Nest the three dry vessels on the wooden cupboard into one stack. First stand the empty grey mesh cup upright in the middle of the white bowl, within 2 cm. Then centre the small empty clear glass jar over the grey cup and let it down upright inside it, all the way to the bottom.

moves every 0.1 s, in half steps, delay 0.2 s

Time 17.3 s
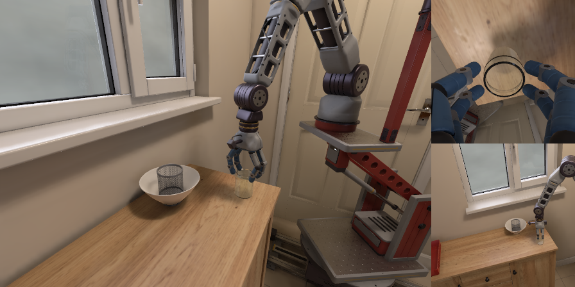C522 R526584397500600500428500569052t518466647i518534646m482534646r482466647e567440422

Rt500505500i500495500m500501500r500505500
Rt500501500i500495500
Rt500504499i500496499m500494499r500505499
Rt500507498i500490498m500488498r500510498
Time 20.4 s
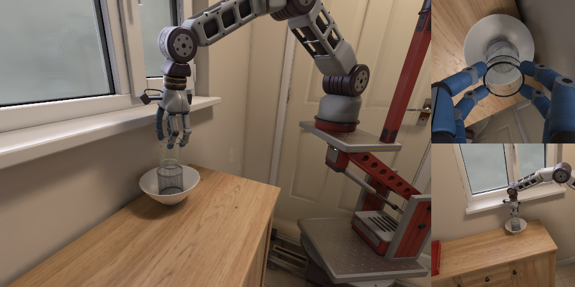C522 R468551386485599508439484578041t519472646i518529646m482531646r482471646e555453422

R500510498
R498522498
R498534498
R498540500
R496546502498500496500
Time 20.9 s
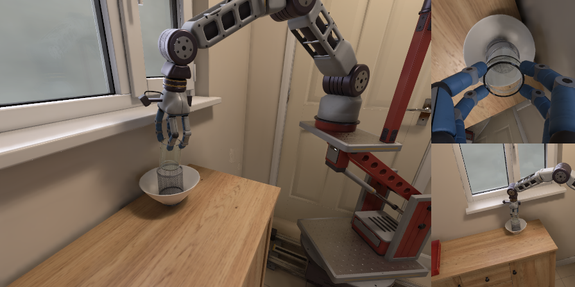C522 R468555386485599508439484578041t519472646i518529646m482531646r482471646e554455421

R490548505496500492500
R488546507493500490500
R490544507493500490500
R492538504494500492500
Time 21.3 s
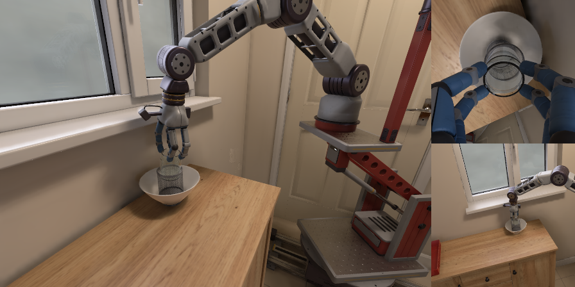C522 R466563387489599507439488578041t519472646i518529646m482531646r482471646e549462421

R496534502496500494500
R498524502498500496500
R498518502
R498508500
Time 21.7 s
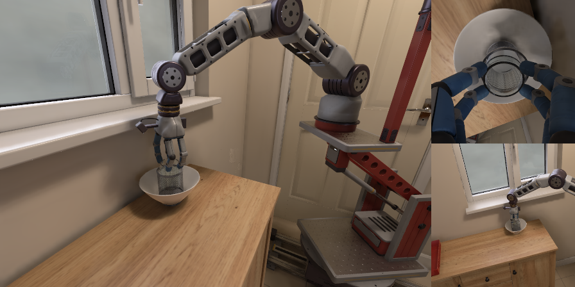C522 R465571387494600503438494578041t519472646i518529646m482531646r482471646e546468422

R500504500
hold
hold
Rt500506499i500490498m500490498r500509498
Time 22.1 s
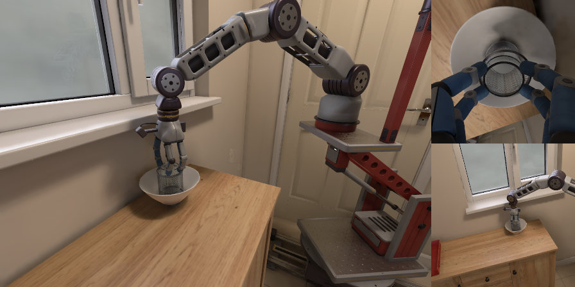C522 R465573387494600503438494578041t519472646i518529646m482531646r482471646e545469422

Rt500502499i500497499m500497499r500503499
Rt500499500i500501500m500501500r500499500
hold
Rt500499500m500501500
Ri500501500r500499500
Rt500497500i500502500m500502500r500497500
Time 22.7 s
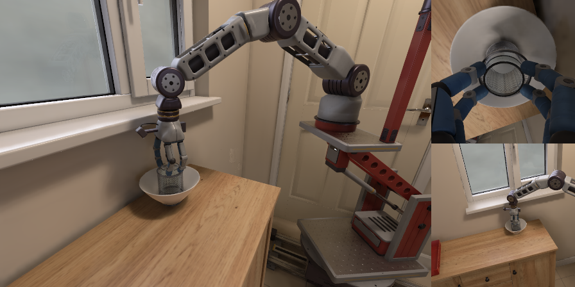C522 R465573387494600503438494578044t519471646i518531646m482532646r482470646e545468422

Rt500497500
Rt500497500m500501500
hold
Rr500499500
hold
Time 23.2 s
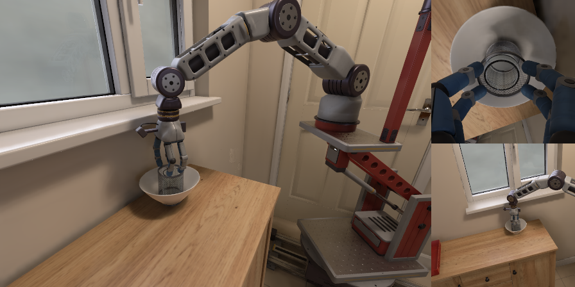C522 R465573387494600503438494578050t519467646i518533646m482534646r482467646e545468422

hold
R502472500498498502500t500496500i500504500m500503500r500496500
R504446498494498508500t500493500i500508500m500507500r500492500
R508434498487498519500t500490500i500511500m500510500r500490500
R514448497483498527500t500489500i500511500m500511500r500489500
R524456501482498531500t500489500i500511500m500511500r500489500
R532466500482498531500t500490500i500511500m500511500r500489500
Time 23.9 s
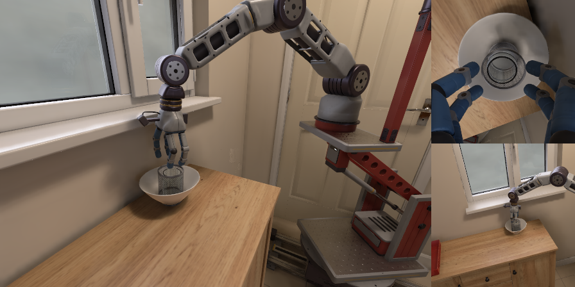C522 R466563387486599497438494578067t519458646i518541647m482541647r482459647e552455425

R534474504482498531500t500493500
R534478504484498533500
R536478506484498533500
R538478504484496533500
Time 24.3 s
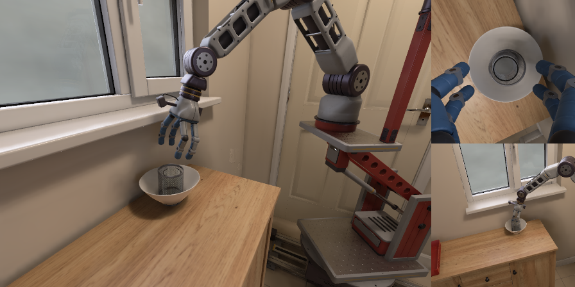C522 R472556387464592484439490578091t519446646i518553647m482553647r482447647e563439429

R542478506484496533500
R544478506486498531500
R540478504487498525500
R532482502491498517500
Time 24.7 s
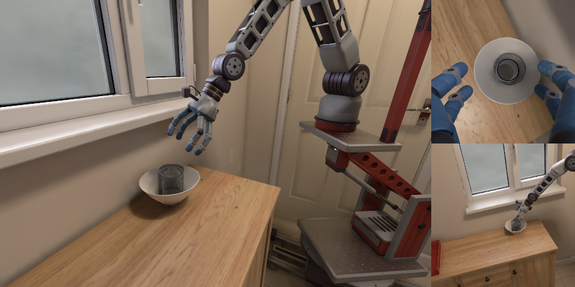C522 R480551388444579473440484578092t519446646i518554647m482554647r482446647e572431432

R518490501496500508500
hold
R500500500500500500500
hold
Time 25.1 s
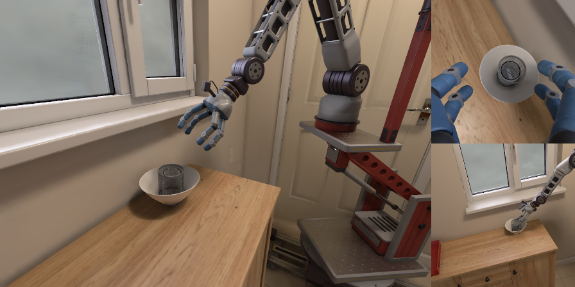C522 R485548388436571469441482579092t519446646i518554647m482554647r482446647e575428433

hold
hold
hold
hold
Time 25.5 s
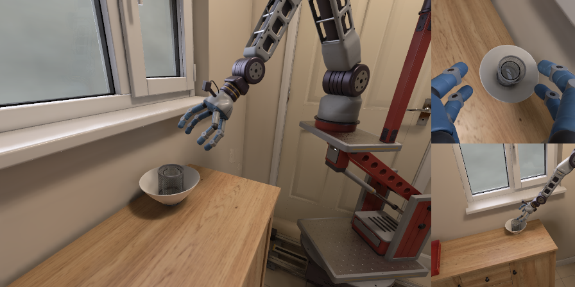C522 R485548388437571469441482579092t519446646i518554647m482554647r482446647e575428433

hold
hold
hold
hold
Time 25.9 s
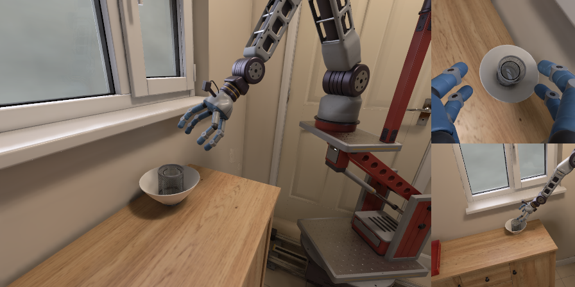C522 R485548388437571469441482579092t519446646i518554647m482554647r482446647e575428433

hold
hold
hold
hold
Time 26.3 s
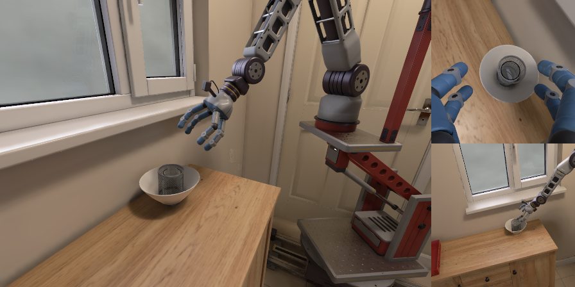C522 R485548388437571469441482579092t519446646i518554647m482554647r482446647e575428433

done
